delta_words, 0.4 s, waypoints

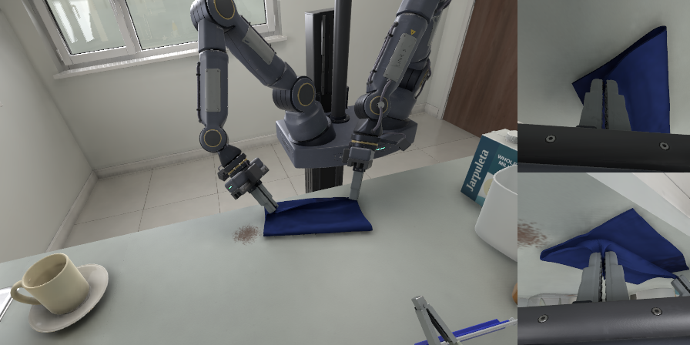R -24 466 523, 56 73 -39, 57 0 82, 4. L 191 469 543, -25 87 -43, -40 -49 -77, 3. Camera 497, -7 56 82, 99 12 0

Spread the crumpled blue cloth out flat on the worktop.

R down 3 away 3 tipaway 0 open 2 L down 3 away 3 tipaway 0 open 2
